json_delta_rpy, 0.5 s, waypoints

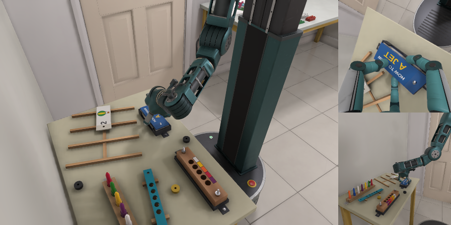R 383 6 41, 1 -49 -87, -4 87 -49, 52, tips 0 -25 149, 33 19 152, -34 19 152. Base. Camera 654 673 678, -34 -67 -66, -89 46 -1

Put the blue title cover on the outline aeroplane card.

{"arm": {"position": {"x": 0.4, "y": 0.3, "z": -5.2}, "grip": 0.25, "thumb": {"thumb_x": 0.0, "thumb_y": -0.1, "thumb_z": -0.6}, "index": {"index_x": -17.6, "index_y": -10.2, "index_z": -5.6}, "middle": {"middle_x": 17.7, "middle_y": -10.3, "middle_z": -5.6}}, "base": {"forward": 0.1, "left": 0.0, "turn_left": 0.0}}
